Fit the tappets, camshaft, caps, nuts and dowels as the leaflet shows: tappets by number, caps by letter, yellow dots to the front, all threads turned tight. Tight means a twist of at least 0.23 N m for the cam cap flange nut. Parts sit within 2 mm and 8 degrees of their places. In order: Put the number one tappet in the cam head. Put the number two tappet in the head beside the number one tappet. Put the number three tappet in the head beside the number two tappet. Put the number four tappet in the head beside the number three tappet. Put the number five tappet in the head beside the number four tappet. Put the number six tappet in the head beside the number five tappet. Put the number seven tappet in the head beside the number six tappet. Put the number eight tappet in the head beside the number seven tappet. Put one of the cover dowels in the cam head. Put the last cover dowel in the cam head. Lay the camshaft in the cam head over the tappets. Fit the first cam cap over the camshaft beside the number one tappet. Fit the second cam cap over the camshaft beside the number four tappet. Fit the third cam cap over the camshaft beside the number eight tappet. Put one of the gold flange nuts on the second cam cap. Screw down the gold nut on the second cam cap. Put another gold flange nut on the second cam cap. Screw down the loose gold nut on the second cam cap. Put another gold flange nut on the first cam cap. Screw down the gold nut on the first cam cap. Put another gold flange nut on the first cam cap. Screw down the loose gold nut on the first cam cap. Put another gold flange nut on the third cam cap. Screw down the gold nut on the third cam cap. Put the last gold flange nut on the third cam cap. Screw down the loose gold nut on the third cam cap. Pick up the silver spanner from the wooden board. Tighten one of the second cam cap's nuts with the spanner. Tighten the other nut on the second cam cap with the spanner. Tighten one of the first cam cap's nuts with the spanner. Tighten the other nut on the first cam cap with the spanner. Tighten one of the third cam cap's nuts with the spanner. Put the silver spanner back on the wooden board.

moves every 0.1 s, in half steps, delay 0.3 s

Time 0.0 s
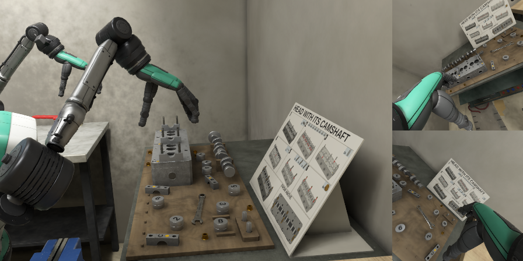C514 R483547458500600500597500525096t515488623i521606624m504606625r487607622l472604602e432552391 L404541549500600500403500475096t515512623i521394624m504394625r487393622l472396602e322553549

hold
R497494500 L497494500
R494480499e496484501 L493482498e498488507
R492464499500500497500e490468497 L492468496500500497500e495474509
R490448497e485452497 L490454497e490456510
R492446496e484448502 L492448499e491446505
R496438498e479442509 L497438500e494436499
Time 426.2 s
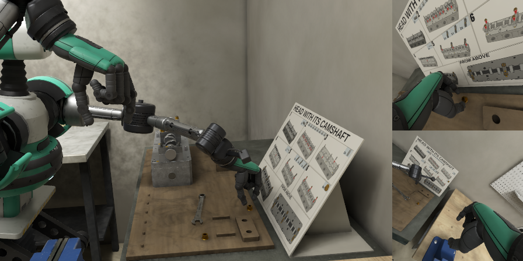C514 R463530397500600500600500507030t515516625i515578626m506544574r490540566l478539559e400543352 L532612481504600503421505440011t515471625i515435626m507456574r490460566l478461560e453562529

L500506500
hold
L498504501
hold
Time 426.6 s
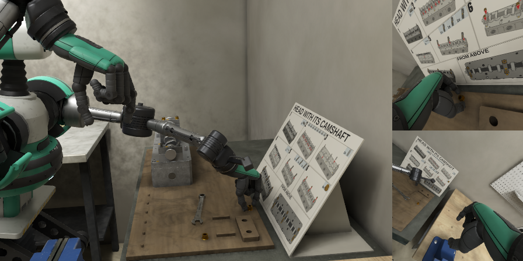C514 R463530397500600500600500507030t515516625i515578626m506544574r490540566l478539559e400543352 L532615481504600503421505439011t515471624i515435626m507456574r490460566l478461560e453563528

hold
L501502502t500498500i501503500
L501500502t500496500i501506500
Lt500495500
L498500501t500494500i500506500
Lt500495500i500505500
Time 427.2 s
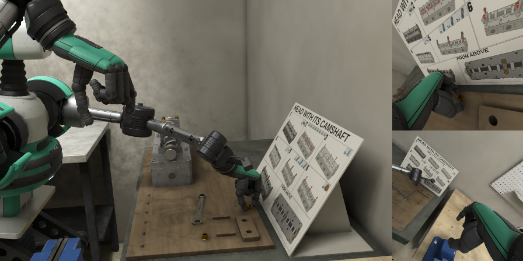C514 R463530397500600500600500507030t515516625i515578626m506544574r490540566l478539559e400543352 L532615481504600502421505439007t515470625i516439626m507456574r490460566l478461560e453563528

Lt500497500i500503500
L501500502t500495498i501506498l501500499
L501498502t500490496i502510496m500500497r500500497l501500497
L497486502t501486495i503513495
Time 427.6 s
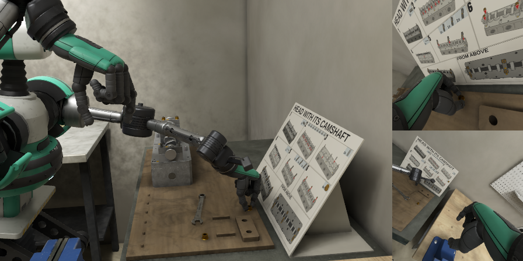C514 R463530397500600500600500507030t515516625i515578626m506544574r490540566l478539559e400543352 L532615481504600503421505439003t515467625i516442626m507456574r490460566l478461560e453563529

L492472506500498500500i502512495m500500497r500500497l501500497
L479458516500496500500i501513495m500500497r500500497l501500498e505478532
L462450527500494500500m500500497r500500497l500500498
L442446543500490500500m500500497r500500497l500500498
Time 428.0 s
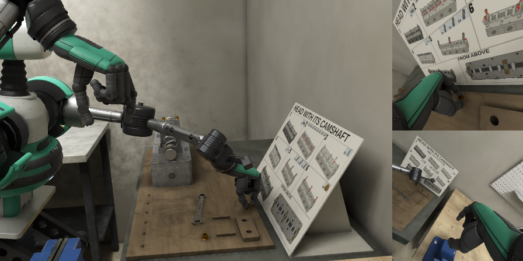C514 R464530397500600500600500507030t515516625i515578626m506544574r490540566l478539559e400543352 L532613482504600503421505438001t515466624i517443625m507456571r490460563l479461557e453562530

L426444555500488500500
L417444562501486502500m500500497r500499497l500499498e487484588
L411444564501486502500e485464585
L411444564501484502500e481440580
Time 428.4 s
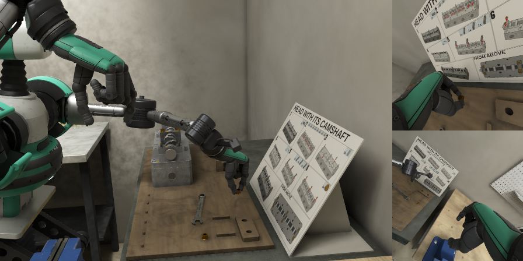C514 R463530397500600500600500507030t515516625i515578626m506544574r490540566l478539559e400543352 L521602490505600503425505434001t515466624i516443625m507456568r490460560l479461554e453559543

L412444566500484503500m500500497r499499498l500499498e475426578
L412444566500484503500e468420573
L409444566501486504500e460416569
L409446566502486503500m500499499r500498499e452416565
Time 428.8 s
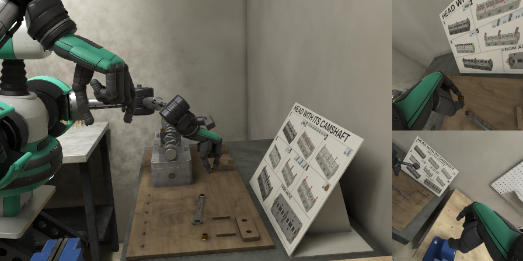C514 R463530397500600500600500507030t515516625i515578626m506544574r490540566l478539559e400543352 L504591503505600503432505427001t515466624i516443625m507456565r490459557l478459552e449549561

L410446567502484503500e445418560
L412454566500484503500e436424555
L414464562500486503500e431430551
L426482552500488503500e438448541
